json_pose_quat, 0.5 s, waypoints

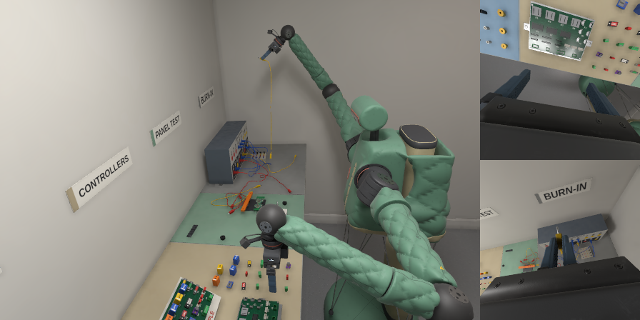R 638 -607 780, 77 0 -64, -1 -100 0, 11. L 456 699 256, 0 0 -100, 0 -100 0, 110. Base. Camera 342 1438 987, 23 -89 -40, -97 -20 -10
{"right": {"position": [0.638, -0.607, 0.780], "rotation": [0.001, -0.906, 0.004, -0.423], "gripper": 0.011}, "left": {"position": [0.456, 0.699, 0.256], "rotation": [0.000, -1.000, 0.000, 0.001], "gripper": 0.110}, "base": [0.000, 0.000, 0.000]}

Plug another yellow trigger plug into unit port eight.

{"right": {"position": [0.605, -0.721, 0.780], "rotation": [-0.001, -0.906, 0.005, -0.423], "gripper": 0.000}, "left": {"position": [0.456, 0.698, 0.256], "rotation": [0.001, -1.000, -0.001, 0.000]}}
